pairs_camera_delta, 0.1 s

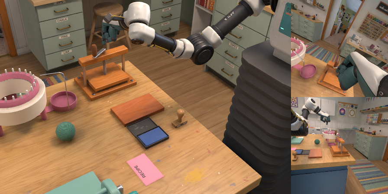R -156 -210 1302, -35 70 62, -52 -70 50, 0, tips 21 44 81, 17 48 125, 6 43 74, -10 40 67, -22 39 60. Camera 946, 2 -79 -62

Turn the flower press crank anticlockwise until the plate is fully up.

position x=-35 y=-18 z=+38 rotation rx=+3.6 ry=-2.0 rz=-2.1 thumb thumb_x=+0 thumb_y=+0 thumb_z=+0 index index_x=+0 index_y=+0 index_z=+0 middle middle_x=+0 middle_y=+0 middle_z=+0 ring ring_x=+0 ring_y=+0 ring_z=+0 little little_x=+0 little_y=+0 little_z=+0
